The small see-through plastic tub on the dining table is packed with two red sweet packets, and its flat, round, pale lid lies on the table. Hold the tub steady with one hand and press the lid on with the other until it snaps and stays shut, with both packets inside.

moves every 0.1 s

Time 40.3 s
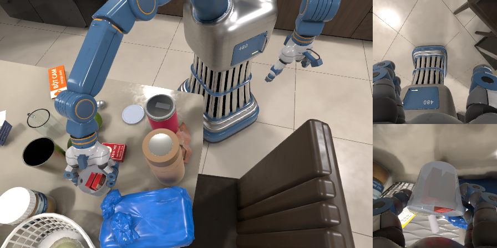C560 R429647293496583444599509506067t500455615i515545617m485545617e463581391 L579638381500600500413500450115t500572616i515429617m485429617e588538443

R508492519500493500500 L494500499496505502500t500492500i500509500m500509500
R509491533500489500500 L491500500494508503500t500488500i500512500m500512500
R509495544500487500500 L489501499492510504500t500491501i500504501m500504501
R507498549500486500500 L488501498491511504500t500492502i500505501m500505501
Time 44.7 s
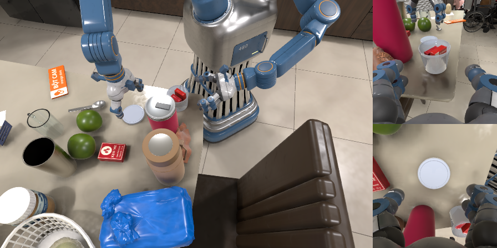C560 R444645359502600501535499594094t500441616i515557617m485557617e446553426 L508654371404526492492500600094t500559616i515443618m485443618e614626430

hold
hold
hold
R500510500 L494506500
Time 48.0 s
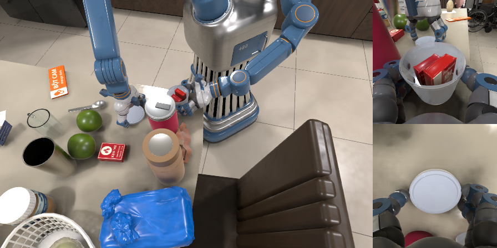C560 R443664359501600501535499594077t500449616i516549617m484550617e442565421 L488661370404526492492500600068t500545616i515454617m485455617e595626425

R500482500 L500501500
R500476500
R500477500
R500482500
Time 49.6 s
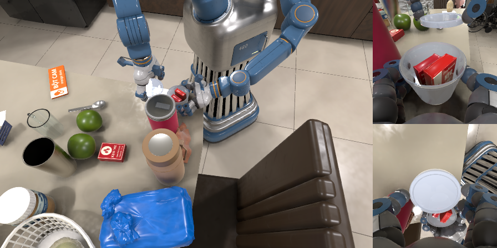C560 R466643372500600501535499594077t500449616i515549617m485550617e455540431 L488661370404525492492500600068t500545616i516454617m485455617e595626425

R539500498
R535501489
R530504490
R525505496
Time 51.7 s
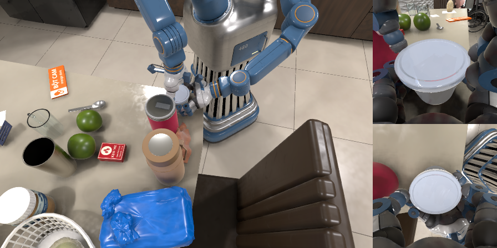C560 R486649369501600500535500594078t500449615i516549617m485550617e458544420 L488661370404526492491500600068t500545616i516454617m485455617e595626425

Li498506500m499505500
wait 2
R500505500t500513500i498490500m501489500
R500506500t500519498i498485499m501484499
R500507500t500520498i498484499
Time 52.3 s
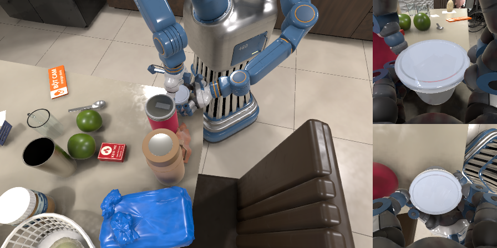C560 R486650369501600500535500594077t500450615i516549617m485550617e457544420 L488661370404526492491500600068t500545616i515453617m485455617e595626425

R500508501i498483499m501483499
R500508501
R500509501i499484499m501484499
hold
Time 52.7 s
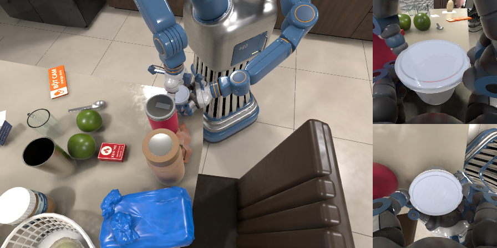C560 R486650369500600500535500594076t500450615i516549617m484549617e457545419 L488661370404526492491501600068t500545616i515453617m485455617e595626425

hold
R500505501
R500502501
R500499501
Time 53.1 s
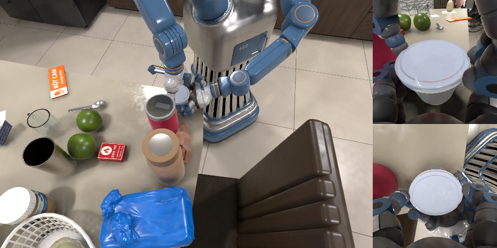C560 R486650369501600500535500594076t500450615i517549617m483549617e457545419 L488661370404525492491500600068t500545616i515454617m485455617e595626425

R500497501
R500497501
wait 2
R500499500t500517498i498487499m502487499 Lt500492499i499507499m499506499
Rt500512499i499491500m501491500 Lt500494500i499505500m499505500
Rt500504500i500497500m500497500 Lt500498500i500502500m500502500
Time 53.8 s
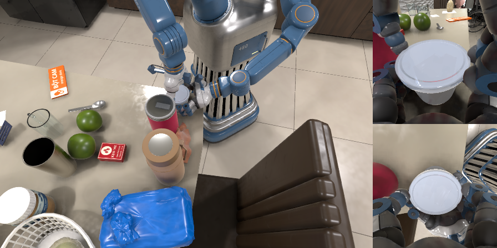C560 R486650369501600500535500594077t500450616i517549617m483549617e458544420 L488661370404526492491500600068t500545616i515454617m485456617e595626425

R500500500t500499500i500501500m500501500 Lt500501500i500499500m500499500
Rt500499500 Lt500501500i500498500m500498500
Rt500498500i500501500m500502500 Lt500502500i500498500m500498500
Rt500498500i500502500m500502500 Lt500502500i500497500m500497500
Rt500495500i500506500m500505500 Lt500507500i500494500m500494500
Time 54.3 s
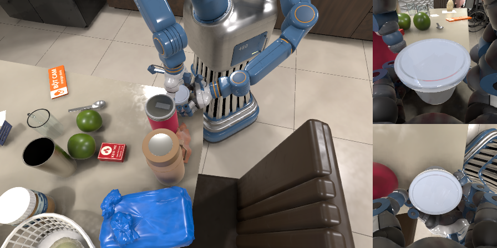C560 R486650369501600500535499594082t500447615i517551617m483552617e458544420 L488662370404526492492500600073t500548616i515451617m485453617e595626425

Rt500489500i499512500m501510500 Lt500512500i500489500m500489500
Rt500491500i499509500m501508500 Li500491500
Rt500494500 Li500495500
Ri499502500
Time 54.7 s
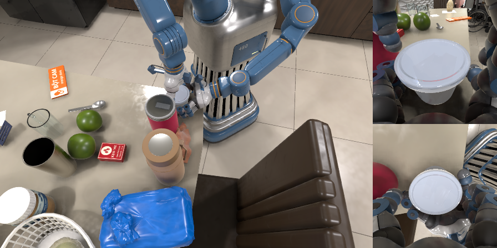C560 R486650369501600500535499594099t500438616i516560617m484560617e458544420 L488662370404526492492500600093t500558616i515443618m485443617e595626425

Rm501501500
L502499501
R500499501499500497500 L511498502
R500499501497500494500 L523496503
R499499501494500490500 L536492504
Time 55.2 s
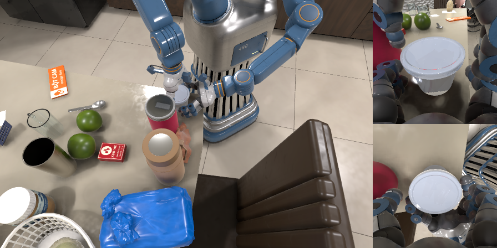C560 R486650369505600498535500594100t500438616i515561617m485560617e457544422 L493661370404526492491500600093t500559616i515443618m485443617e601626425

R499500501492500487500 L545487506
R499500501491500486500 L547482506
R499500501491500486500 L544481506
R499499501492500487500 L534484505
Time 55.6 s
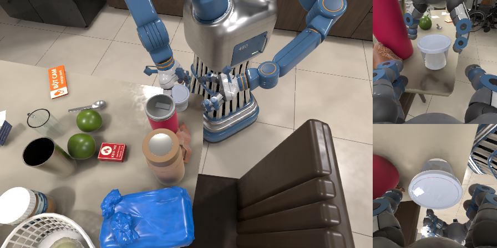C560 R486650370525596485535506593100t500438616i515561617m485560617e449546431 L513654372404526491491500600094t500559616i515443618m485443617e619620429

R499500501493500488500 L522489503
R499506501495500492500 L510494501
R499511501498500496500 L503497500
R500513500
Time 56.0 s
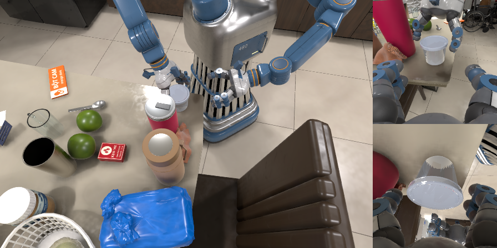C560 R485652370536591478536509593100t500438616i515561617m485560617e442553436 L519651373404526492491500600094t500559616i515443618m485443617e624618431

R499514501 L500500500
R500508501
R500502500
hold
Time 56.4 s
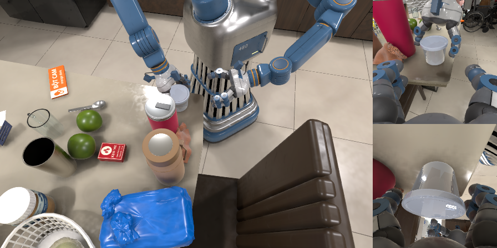C560 R485656370536591478536509593100t500438616i515561617m485560617e441555434 L519651373404526492492500600094t500559616i515443618m485443617e624618431

Rt500503500i500497500m500497500
Rt500506500i500495500m500495500
hold
Rt500506500i500495500m500495500
Rt500506500i500495500m500495500
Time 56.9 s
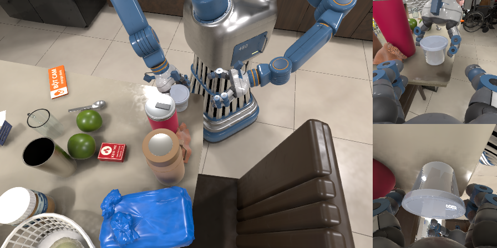C560 R485656370536591478536508593089t500444616i515556617m485555617e441555434 L519651373404526492492500600094t500559616i515443618m485443617e624618431

Rt500506500i500495500m500495500
Rt500506500i500495500m500495500
Rt500506500i500495500m500495500
Rt500506500i500495500m500495500
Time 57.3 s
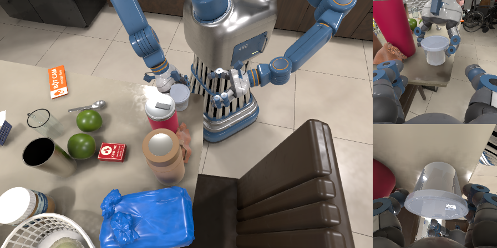C560 R485656370536591478536508593078t500450616i515551617m485550617e441555434 L519651373404526492492500600094t500559616i515443618m485443617e624618431

Rt500506500i500495500m500495500
Rt500502500i500495500m500495500
Rt500499500i500495500m500499500
Rt500502500i500499500m500498500
Rt500507500i500497500m500496500
Rt500511499i500495500m500493500
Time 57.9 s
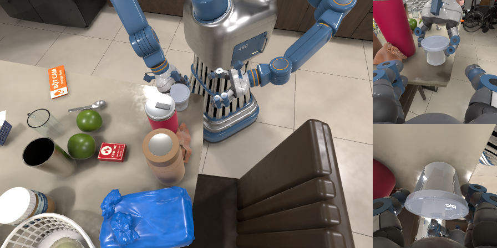C560 R485656370536591478536508593073t500452616i515548617m485548617e441555434 L519651373404526492492500600094t500559616i515443618m485443617e624618431

Ri500494500
R500498501i500493500m500492500
R500490501i500492500m500491500
R500481500
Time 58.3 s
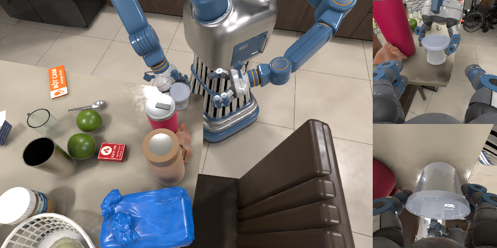C560 R485654370536591478536508593070t500455615i515548618m485549617e442554435 L519651372404526492492500600094t500559616i515443618m485443617e624618431

R500478500
R500481500
R500489500
hold
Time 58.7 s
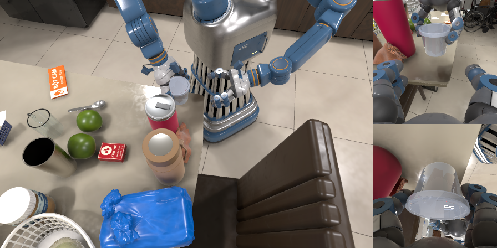C560 R485646370536591478536508593070t500455615i515547618m485548617e443550439 L519651373404526492492500600094t500559616i515443618m485443617e624618431

hold
R493494494500504500500
R483488488500508500500
R470485486500511500500
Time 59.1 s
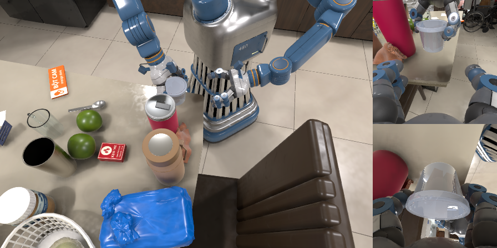C560 R482644368535591476542508591070t500455615i515547618m485548617e443549440 L519651373404526492492500600094t500559616i515443618m485443617e624618431

R458484488500514500500
R452484491500515499500
R451485492500516499500
R453488488500517500500
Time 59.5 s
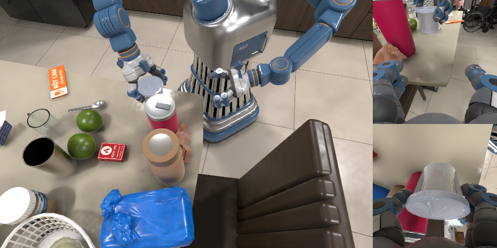C560 R461637364529590469561508579070t500455615i515547618m485548617e442549447 L519651373404526492492500600094t500559616i515443618m485443617e624618431

R457491482500518500500
R463495474500519500500
R468498466500519500500
R475502458500518500500
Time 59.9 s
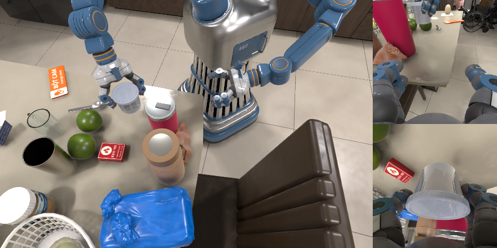C560 R444634353520590462581507559070t500455615i515547618m485548617e442551442 L519651373404526492492500600094t500559616i515443618m485443617e624618431

R481506452500517500500
R487508449500516500500
R491509448500516500500
R494511448500516501500
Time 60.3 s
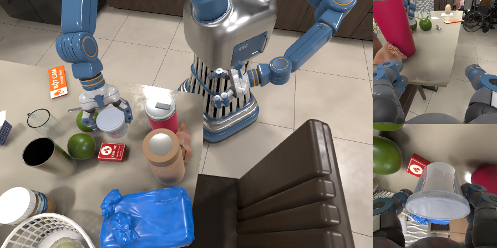C560 R436638332511591459593506537070t500455615i516547618m485548617e443559424 L519651373404526492491500600094t500559616i515443618m485443617e624618431

R496512448500515501500
R496512448500515500500
R495513449500515500500
R495515456500512501500
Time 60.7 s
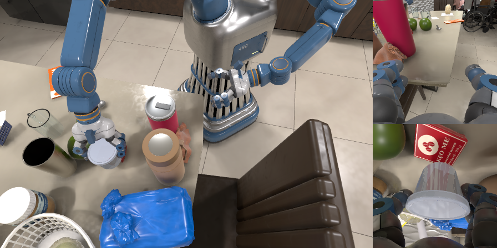C560 R433644309501591458599505514070t500455615i516547618m485548617e450574404 L519651373404526492491500600094t500559616i515443618m485443617e624618431

R495518464499508501500
R495521474499505501500
R495522483
R497518491
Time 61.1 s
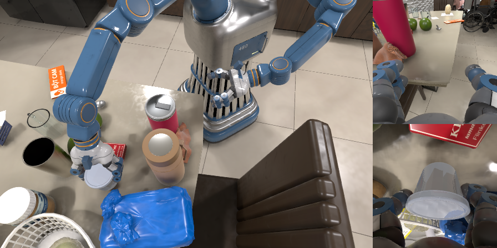C560 R430653297497591458600506506070t500455615i515547618m485548617e461593391 L519651372404526492491500600094t500559616i515443618m485443617e624618431

R499513497
R500506500
hold
hold
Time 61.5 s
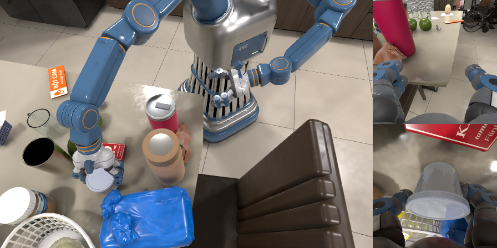C560 R430656296497591458600506506070t500455615i515547618m485548617e463596389 L519651373404526492492500600094t500559616i515443618m485443617e624618431

hold
R500501500t500504500i500496500m500496500
Rt500501500i500499500m500499500
Rt500499500i500501500m500501500
Rt500498500i500502500m500502500
Rt500498500i500502500m500502500
Rt500497500i500503500m500503500
Rt500489500i500509500m500508500
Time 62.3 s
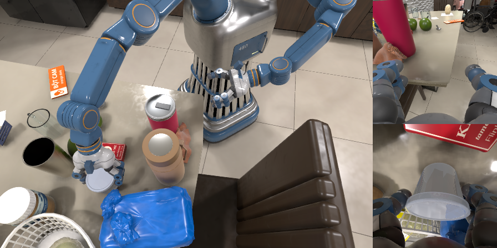C560 R430656296497591458600506506076t500452615i515550618m484551617e463597389 L519651372404526492492500600094t500559616i515443618m485443617e624618431

Rt500485500i500512500m500512500
Ri500509500m500509500
Rt500493500
hold
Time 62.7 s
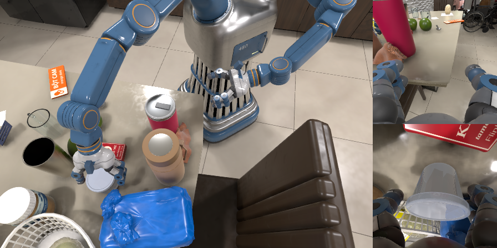C560 R430656296497591458600506506099t500439616i515560618m484560618e463597389 L519651372404526492492500600094t500559616i515443618m485443617e624618431

Rm501500500
R499495502
R500487505
R500476510
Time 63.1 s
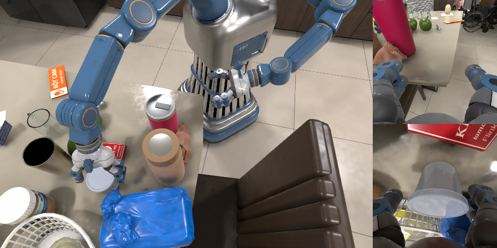C560 R430654297497591458600506506099t500438616i515560618m485561618e460593391 L519651372404526492492500600094t500559616i515443618m485443617e624618431

R500468516
R501463520e480459524
R503461523
R503462524
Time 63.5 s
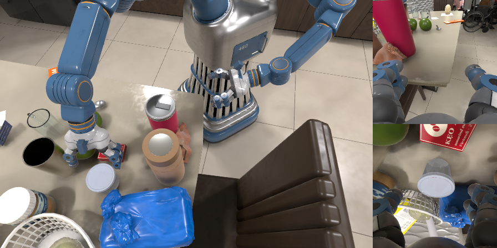C560 R431639305497591458600507506099t500438616i515560618m485561618e453574402 L519651372404526492492500600094t500559616i515443618m485443617e624618431

R503464522
R503471518
R502479513
R501487508
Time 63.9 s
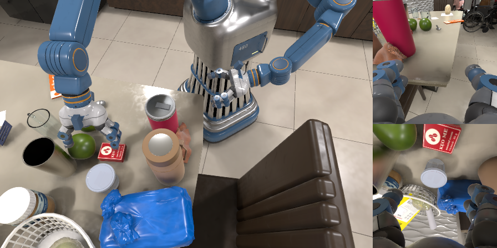C560 R432626313497591458600506506099t500438616i515560618m485561618e451561410 L519651373404526492492500600094t500559616i515443618m485443617e624618431

hold
hold
R500500500
hold
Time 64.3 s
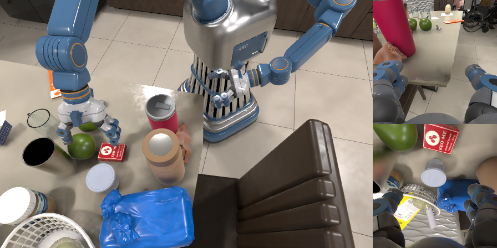C560 R432625314497591458600506506099t500438616i515560618m485561618e451560411 L519651372404526492492500600094t500559616i515443618m485443617e624618431

hold
hold
hold
hold
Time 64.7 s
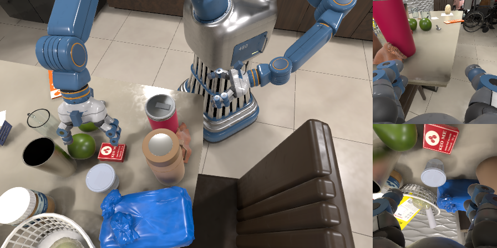C560 R433624314497591458600506506099t500438616i515560618m485561618e451560411 L519651373404526492492500600094t500559616i515443618m485443617e624618431

hold
hold
hold
hold
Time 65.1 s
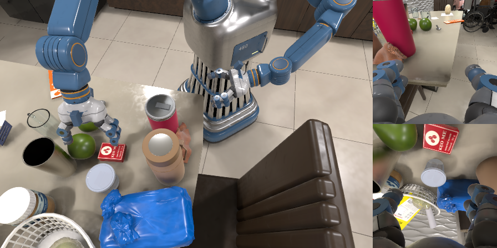C560 R433624314497591458600506506099t500438616i515560618m485561618e451560411 L519651373404526492492500600094t500559616i515443618m485443617e624618431

done
